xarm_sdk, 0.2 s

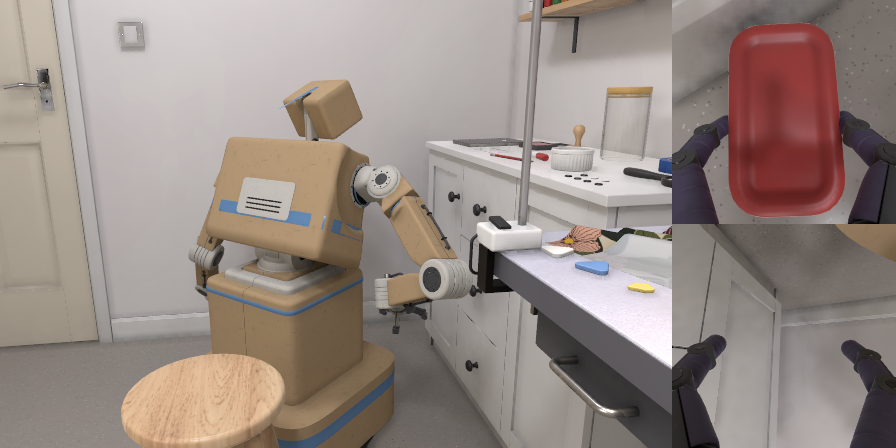R 274 -230 316, 75 27 -60, -34 94 0, 107, tips 0 -62 146, 0 62 147. L 259 515 64, 51 13 -85, 25 -97 0, 91, tips 0 54 146, 0 -53 147. Camera -1031 -978 979, 77 59 -24, 61 -79 -2
right.set_servo_cartesian([273.8, -229.8, 316.2, -180.0, 52.8, -159.9])
right.set_gripper_position(719)
right.move_thumb(0.0, -61.7, 146.1)
right.move_index(0.0, 61.6, 146.5)
left.set_servo_cartesian([258.9, 514.9, 63.5, -180.0, -32.0, 14.4])
left.set_gripper_position(612)
left.move_thumb(0.0, 54.1, 146.2)
left.move_index(0.0, -53.3, 146.7)

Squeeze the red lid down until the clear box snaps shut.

right.set_servo_cartesian([273.8, -229.8, 316.1, -180.0, 52.8, -159.9])
right.set_gripper_position(722)
right.move_index(0.0, 61.9, 146.7)
left.set_servo_cartesian([257.7, 514.3, 67.2, -179.8, -32.0, 14.4])
left.set_gripper_position(512)
left.move_thumb(0.0, 28.0, 144.3)
left.move_index(0.0, -14.4, 141.7)
